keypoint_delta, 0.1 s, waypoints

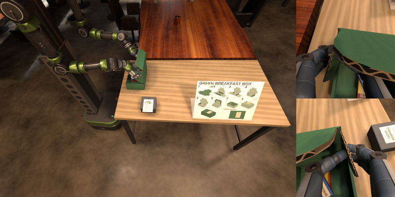R -128 830 804, 70 70 -15, -20 -1 -98, 0, tips 0 -4 141, 12 8 144, -12 12 146. L -103 832 1008, 71 70 -3, -5 1 -100, 0, tips 0 -11 137, 12 -23 146, -12 -26 146. Base. Camera 1817, -6 82 56, 100 7 0

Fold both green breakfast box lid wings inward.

R500502500501500502501500502t500512494i500486494m500485493 L500499499500501499500501499t500493496i500520494m500513496 B500500500
